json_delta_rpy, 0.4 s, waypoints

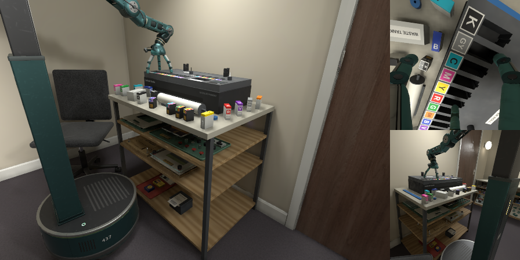R 546 64 949, 3 0 -100, 100 0 3, 148, tips 0 -84 153, 75 43 152, -73 42 153. Base. Camera -142 -1149 1107, 58 71 -38, 78 -63 2

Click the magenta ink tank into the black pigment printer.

{"arm": {"position": {"x": 14.3, "y": 2.0, "z": 5.2}, "rotation": {"roll": -0.1, "pitch": -3.2, "yaw": -1.5}, "thumb": {"thumb_x": 0.0, "thumb_y": 3.0, "thumb_z": 0.0}, "index": {"index_x": -4.3, "index_y": -2.7, "index_z": 0.6}, "middle": {"middle_x": 3.0, "middle_y": -2.0, "middle_z": 0.0}}}
